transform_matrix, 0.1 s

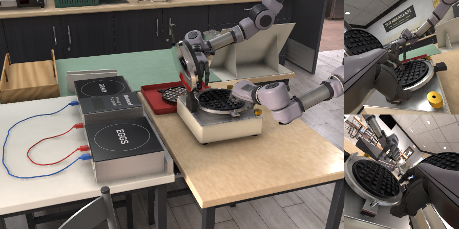R 526 -111 148, 14 46 -88, 11 87 48, 43, tips 15 7 125, 24 85 125, 5 44 74, -11 40 66, -27 37 60. L 442 78 144, -5 -57 -82, -42 75 -50, 36, tips 15 -11 124, 24 -82 125, 5 -44 74, -11 -40 66, -27 -38 60. Base. Camera 1026 1271 747, -23 -86 -45, -96 26 0
right matrix: -0.983 0.109 0.144 0.526 0.164 0.872 0.460 -0.111 -0.075 0.476 -0.876 0.148; gripper: 0.043; thumb: 0.015 0.007 0.125; index: 0.024 0.085 0.125; middle: 0.005 0.044 0.074; ring: -0.011 0.040 0.066; little: -0.027 0.037 0.060
left matrix: -0.905 -0.424 -0.046 0.442 -0.324 0.754 -0.571 0.078 0.276 -0.501 -0.820 0.144; gripper: 0.036; thumb: 0.015 -0.011 0.124; index: 0.024 -0.082 0.125; middle: 0.005 -0.044 0.074; ring: -0.011 -0.040 0.066; little: -0.027 -0.038 0.060
base: 0.000 0.000 0.000

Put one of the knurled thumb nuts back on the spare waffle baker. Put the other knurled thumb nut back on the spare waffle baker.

right matrix: -0.990 0.072 0.122 0.509 0.117 0.904 0.412 -0.115 -0.080 0.422 -0.903 0.166; gripper: 0.040; thumb: 0.015 0.010 0.125; index: 0.024 0.083 0.125; little: -0.027 0.038 0.060
left matrix: -0.934 -0.354 -0.057 0.434 -0.279 0.818 -0.503 0.080 0.225 -0.453 -0.863 0.164; gripper: 0.032; thumb: 0.015 -0.015 0.124; index: 0.024 -0.079 0.125; ring: -0.011 -0.039 0.066; little: -0.027 -0.038 0.059
